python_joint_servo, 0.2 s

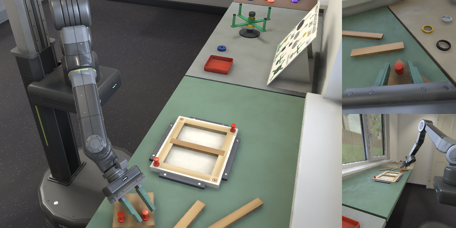R joints 52 62 71 93 24 66, 563 -493 46, 74 -29 -60, -36 -93 0, 41. Torso joints 484. Base. Camera 858 -1033 856, -29 74 -61, 93 36 -1
arm.servo_j([0.910, 1.082, 1.234, 1.632, 0.421, 1.158])
arm.gripper.move(0.041)
torso.move(0.484)
base.move(0.000, 0.000, 0.000)

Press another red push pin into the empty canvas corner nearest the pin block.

arm.servo_j([0.912, 1.083, 1.234, 1.635, 0.425, 1.156])
arm.gripper.move(0.001)
